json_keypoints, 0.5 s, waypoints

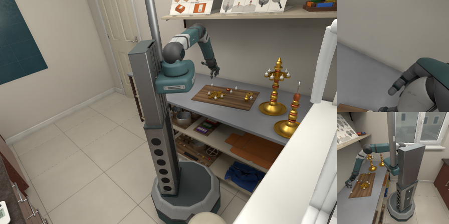R 269 667 107, -23 21 -95, 67 74 0, 15, tips 15 26 124, 15 68 126, 6 43 74. Base. Camera 244 -1036 865, -21 82 -53, 98 15 -15
{"arm": {"points": [296.1, 641.7, 220.9, 257.2, 653.7, 106.7, 280.3, 679.4, 106.7], "thumb": [15.1, 25.8, 124.3], "index": [15.0, 67.7, 125.8], "middle": [6.4, 43.1, 74.5]}, "base": [0.0, 0.0, 0.000]}

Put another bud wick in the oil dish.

{"arm": {"points": [285.1, 651.1, 152.4, 245.7, 662.3, 38.3, 268.5, 688.5, 38.2], "thumb": [15.2, 25.5, 124.3], "index": [14.6, 67.1, 125.8]}, "base": [0.1, 0.0, 0.000]}
